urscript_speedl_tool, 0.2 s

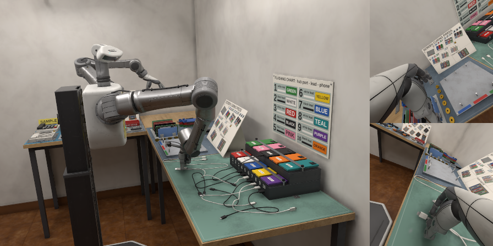R -47 625 1519, -14 99 0, 9 2 100, 5, tips 17 34 123, 19 64 121, 7 47 80, -11 43 71. L -212 301 1992, 0 100 0, -97 0 -24, 104, tips 9 10 133, 25 -112 135, 6 -113 135, -11 -113 131. Base. Camera 633, -1 24 97, 100 5 0

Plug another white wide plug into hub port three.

speedl(in_tool([0.001, -0.002, -0.002, 0.00, 0.00, 0.00]), a=5) # right
rq_move(235) # right
set_thumb([0.000, 0.000, 0.000]) # right
set_index([0.000, 0.004, 0.005]) # right
set_middle([0.000, 0.000, 0.000]) # right
set_ring([0.000, 0.000, 0.000]) # right
speedl(in_tool([0.000, 0.000, 0.000, 0.00, 0.00, 0.00]), a=5) # left
rq_move(0) # left
set_thumb([0.000, 0.000, 0.000]) # left
set_index([0.000, 0.000, 0.000]) # left
set_middle([0.000, 0.000, 0.000]) # left
set_ring([0.000, 0.000, 0.000]) # left
set_base([0.000, 0.000, 0.00])
